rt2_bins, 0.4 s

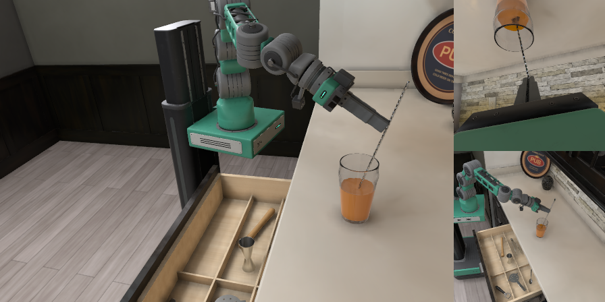R 641 -361 1153, 85 0 -52, -6 99 -9, 3. Camera 762 -1119 1491, -50 73 -46, 85 52 -9

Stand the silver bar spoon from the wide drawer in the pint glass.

0 124 124 98 131 127 128 254
